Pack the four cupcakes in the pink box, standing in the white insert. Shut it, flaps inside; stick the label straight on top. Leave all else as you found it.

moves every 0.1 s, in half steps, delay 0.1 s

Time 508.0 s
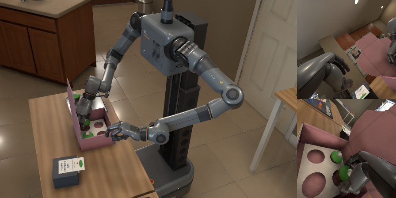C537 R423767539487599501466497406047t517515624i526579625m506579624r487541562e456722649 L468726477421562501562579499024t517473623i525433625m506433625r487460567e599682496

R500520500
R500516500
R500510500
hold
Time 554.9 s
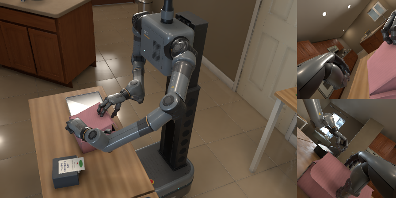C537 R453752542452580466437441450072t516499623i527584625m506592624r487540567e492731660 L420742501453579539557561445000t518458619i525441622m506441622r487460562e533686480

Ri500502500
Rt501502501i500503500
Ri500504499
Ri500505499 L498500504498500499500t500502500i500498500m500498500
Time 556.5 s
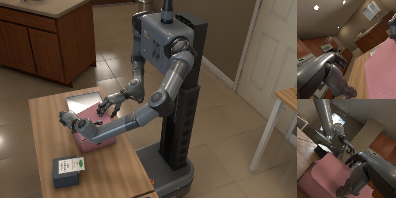C537 R453751541453580464438440449075t517501624i528593625m506593624r487540567e492731661 L409746517463585537559553439072t516498624i528409625m506409625r487460567e520685484

R500466500493492501500t501501500 L482510527497502496500
R496466498495494502500 L487514522497502496500
R493466496496498503500 L496522513
R489468495496500503500 L502526505
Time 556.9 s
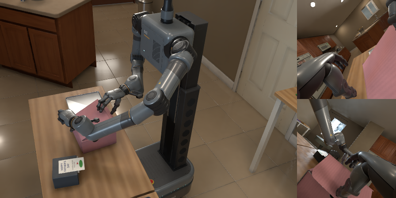C537 R453743541453578459441438449076t517500623i528593625m506593624r487540567e491731662 L406750522465587536559550437072t516498624i528409625m506409625r487460567e516687487

R490468493498500504500e487500494 L507524504
R490470493 L511516505
R489472495t499501500 L513510506
R490474497 L514504507
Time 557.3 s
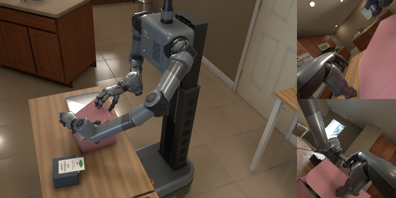C537 R451736539452577458441437449075t517501623i528593625m506593624r487540567e489731660 L408754523465586536559550437072t516498624i528409625m506409625r487460567e517689487

R496486498
Rt500500501
R500500500 L500502500
Rt500499500
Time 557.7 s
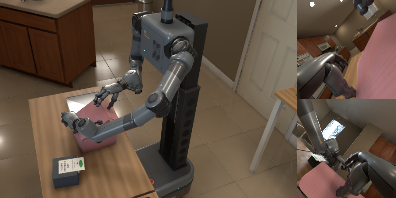C537 R450734539452577458442437449075t517501624i528593625m506593624r487540567e489731660 L410754524465586536559550437072t516498624i528409625m506409625r487460567e518689487

L499500502
hold
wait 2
R511498505
R521498511
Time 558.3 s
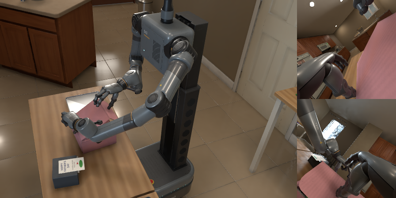C537 R450734539452577458441437449076t517500624i528593625m506593624r487540567e489731660 L409754524465586536559550437072t516498624i528409625m506409625r487460567e518689487

R523506512
R520516510
R505520503
R489520495
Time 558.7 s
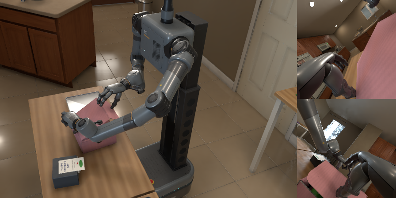C537 R455736542452577458442437449076t517500624i528593625m506593624r487540567e491731663 L410754524465586536559550437072t516498624i528409625m506409625r487460567e518689487

R482518491
R483516489
R481512488497500501500t500501500
R479506489496500503500
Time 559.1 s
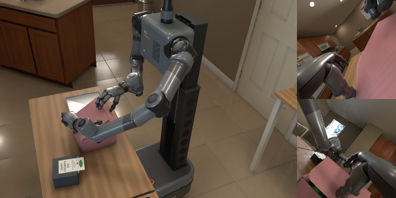C537 R451740540452577458441436450077t517499623i528593625m506593624r487540567e489731661 L409754524465586536559550437072t516498624i528409625m506409625r487460567e518689487

R479498489
R479494487498500504500t500503500
R479494489 Lt501501500
R480494490497500501500e481498493
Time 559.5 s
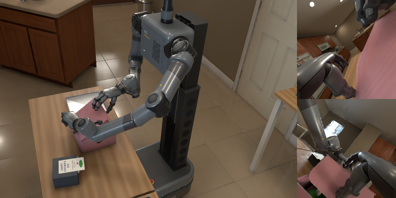C537 R447740537450576457443434451077t517499623i528593625m506593624r487540567e487731659 L409754524465586536559550437072t516498624i528409625m506409625r487460567e518689487

R487496494497500501500t500503501e487498496
R496500498499500502500
Rt500504501
hold
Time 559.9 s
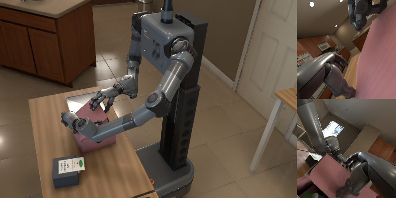C537 R445739536450575456443434451076t517500624i528593625m506593624r487540567e485731658 L409754524465586536559550437073t516498624i528409625m506409625r487460567e518689487

R498504499501500498500
R498518499509500491500 Lt502501500
R499532497515500483500
R497538496517500479500
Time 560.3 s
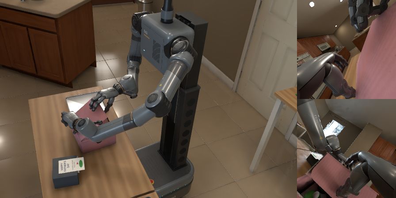C537 R445741536454579460440439449075t517501624i528593625m506593624r487540566e486731657 L409754524465586536559550437073t516498624i528409625m506409625r487460567e518689487

R496540496521500477500t500501500 L499500502501500498500
R492540494521500475500r500500503
R495534493518498478500r500500502 Lt504500500
R497520496511498487500t500502500r500500501
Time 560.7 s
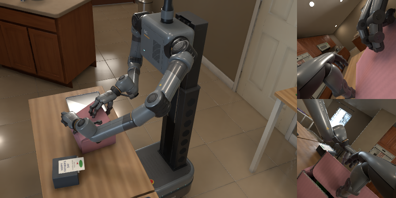C537 R445750536469591473431459441076t517500624i528593625m506593624r487540567e487732651 L409754524465587536559550437073t516499624i528409625m506409625r487460567e518689487

R500506500504500496500
Lt504500500
R500500500r500500499
R501500503499500502500
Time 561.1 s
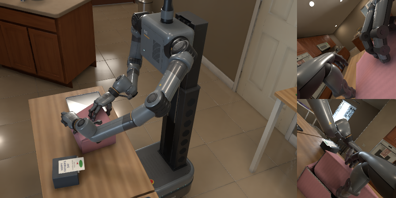C537 R445752536473593476429464439076t517500624i528593625m506593624r487540567e487732650 L409754524465587536559550437073t516498623i528409625m506409625r487460567e518689487

R505502512496496504500
R513506522491492509500
R520508528489492513500e504492551
R522508527489494513500e507492548
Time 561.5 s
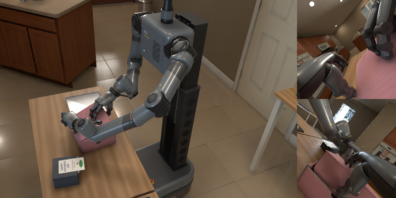C537 R447752538469591471433458438076t517500624i528593625m506593624r487540566e487731658 L409754524466587536559550437073t518498623i528409625m506409625r487460567e518689487

R523514521488498510500t500501500e514494538
R526522515489500508500t500499500 L502498496t499496500i500503500m500503500
R523530512491500509500 L507482477t498491500i499508500m500508500
R516538508492500507500 L511464456t498487500i499512500m500512500
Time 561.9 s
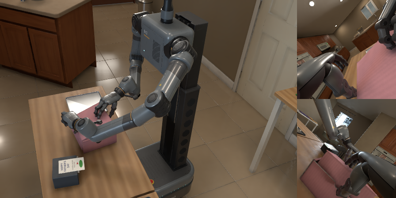C537 R451755542463586464438449441075t517502624i528594625m506593624r487540566e491730664 L410753524466587536560550437070t519497624i527411625m506410625r487460567e519688486

R511540505495498506500t500499500 L510460445498494499500t498488500i499512500m500512500
R507534504496498504500 L506464447496486498500t499489500i499512500m500512500
R505530503496500503500 L499474453492476498500t500491500i499511500m500512500
R504526502496500503500i500497500 L496484460490468497500t500491500i500505500m500505500
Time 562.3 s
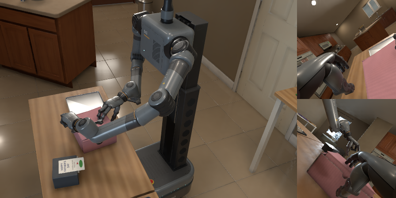C537 R453763543459582460441443443077t517501624i528594625m506594624r487540566e491730666 L411745512464588531565548441040t517482624i526426625m506426625r487460567e524681481

R502514501m500498500 L492492467490464497500t500498500i500504500m500504500
R500500500 L487496471489464499500t500497500
R500470500 L487498476487464498500m500502499
R497438501t500502500i500498500m500497500 L488500479488464496500t501491498i500505499m500505498r500500498
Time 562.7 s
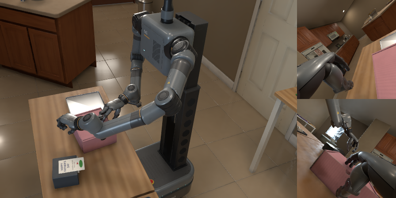C537 R454764543458581459441442444076t517500624i528592624m506593624r487540566e491730666 L409744504460590514579542456029t517477624i525431625m506431625r487460567e529679479

R491426500499496502500t500508500i500499500m500492500 L487500478488464496500t500499500i500501500m500501500r500501500
R479430501497490501500t500511500m500488500e476492513 L487500476487464498500t500500501m500499501r500500501
R458450504496480500500t500511500m500488500 L485498477489464499500t500503501i500498500m500498501r500500501
R441470506495472502500t500510500m500488500 L486500479490464497500t500501500
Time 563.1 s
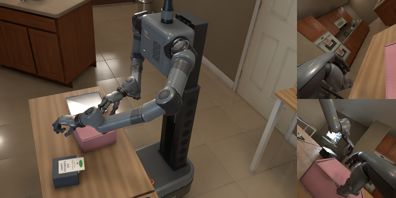C537 R451749543461581456445441441062t517509624i528591624m506583624r487540566e486728669 L406744498461592495590537477025t517474624i525433625m506432625r487460567e528678479

R432480506494468504500t500510500m500488500 L487500478487464498500
R432484506492466503500t500509500i500501500m500488500 L489500477487466498500
R434486507492466503500t500509500m500488500 L493500474489464499500
R434484507492466503500t500509500m500490500 L498498472490464502500
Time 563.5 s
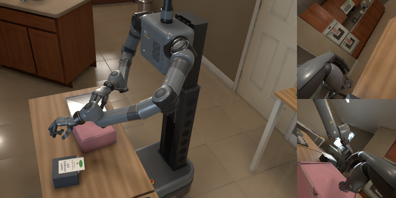C537 R436745544471578444462437432043t517520624i528592624m506569625r487540566e471720676 L403745493466592478594534499026t517475624i525432624m506432625r487460567e523677480

R432484506495466502500t500510500m500495500 L505498471491464504500
R433484505495466502500t500504500i500498500m500499500 L514496467491466509500
R433484505492466503500t500504498i499493500m500496498 L534496463493470514500
R433484505492466503500t500501500i500497500m500499500 L555494461495474520500e546512489
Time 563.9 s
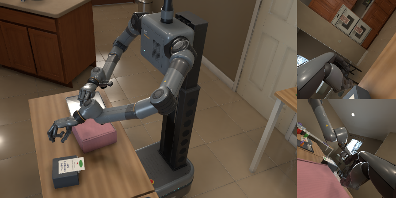C537 R422741545486574435482433428030t517529624i528591624m506562625r487540566e459715676 L405744485470588464590539521026t517475623i525432624m506432625r487460567e525682481

R436484504495466502500t500502500i499494500 L574492463498488526500e572502480
R440484504495470502500t500500501i499490500m500501501 L584492470501502530500
R462490504496482500500t500503500i499487500 L592492477503510530500
Ri499488500 L595492480504518531500
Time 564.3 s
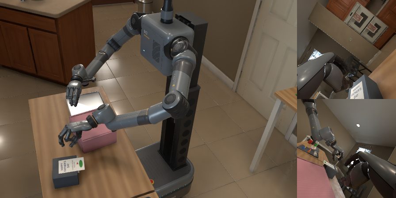C537 R408738546501571429499429429023t517531624i527581625m506560625r487540566e450711670 L421742478456581461578556527026t517475623i525432624m506432625r487460567e545681477

Ri499488500 L596492483504522531500
Ri499488500 L595494485504522531500e583464499
R500500500t500499500i499491500m500499500 L595496485505522530500
Rt501510497i500498499m500495498r500500499 L587496483506522528500
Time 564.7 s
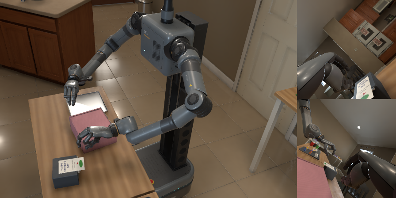C537 R409737546502571429500429429013t517533623i525566625m506560625r487540566e450711670 L441739474433568471565573519026t517475623i525432624m506432625r487460567e563674476

Rt500501500i500498500m500499500r500500501 L555498489504514518500
Rt500501500i500498500m500499500r500500501 L520502496502506505500
Rt500506498i499494499m500497499r500500498
Rt500497501i500497500m500502501r500501500
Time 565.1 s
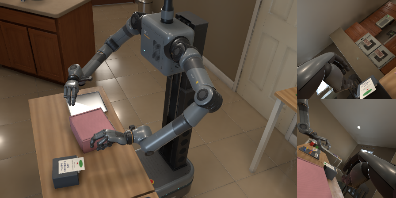C537 R408738546502571429500429429007t517536623i525562624m506558624r487540567e450711670 L451738472424561478559579516026t517475623i525432624m506432625r487460567e567671477

Rr500500501
Ri500501501r500500501
Rm500501500 L501500498
L502500496
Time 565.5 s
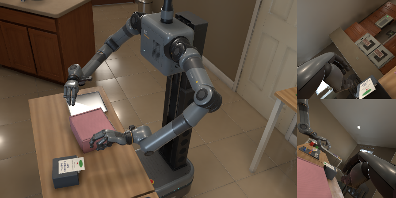C537 R408738546502571429500429429010t517534624i525560625m506560625r487540567e450711670 L450738472424561479559579516026t517475623i525432624m506432625r487460567e567671477

hold
hold
hold
L483528498502500492500t500501500i500499500m500499500
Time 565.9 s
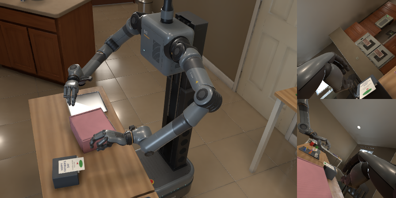C537 R408738546502571429500429429010t517533624i525561625m506560625r487540567e450711670 L451739472424561479559579516026t517475623i525432624m506432625r487460567e567671477

L467556495504502484500
L460566491505502480500
L462566492504502482500
L470560494504502488500
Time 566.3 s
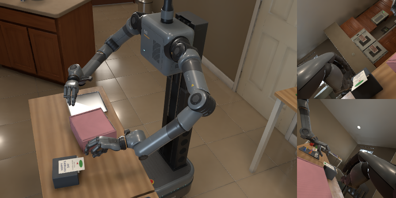C537 R408738546502571429500429429010t517533624i525561625m506560625r487540567e450711670 L443752470432571482569571518028t517475623i526431624m506431625r487460567e559679477

L479550496
L482536496501500498500
L479524494
L474510494
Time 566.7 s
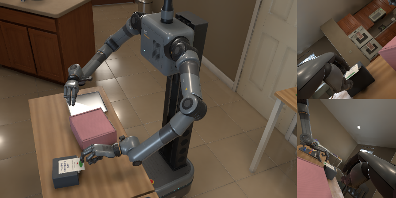C537 R408738546501571429500429429010t517533624i525561625m506560625r487540566e450711670 L438761469433573483570569518028t517476623i526431624m506431625r487460567e553685478

R500500500 L474502494
L477496493
L480492495
L488494496
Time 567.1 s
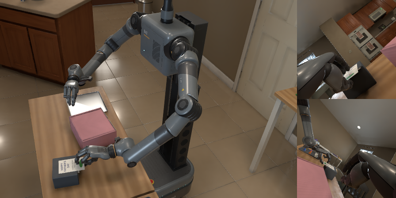C537 R408738546502571429500429429010t517533624i525561625m506560625r487540566e450711670 L433761468433573483570569518028t517476623i526431624m506431625r487460567e549687479

L496498500
hold
Lt500497500i500502500m500503500
Lt500495500i500504500m500505500
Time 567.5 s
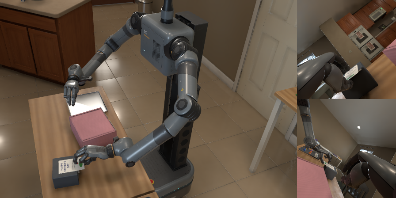C537 R408738546502571429500429429010t517533624i525561625m506560625r487540566e450711670 L432761468433573483570569518028t517475623i526431624m506431625r487460567e549687479

Lt500495500m500505500
Lt500496500i500504500m500505500
Lt500496500i500504500m500505500
Lt500496500i500504500m500505500
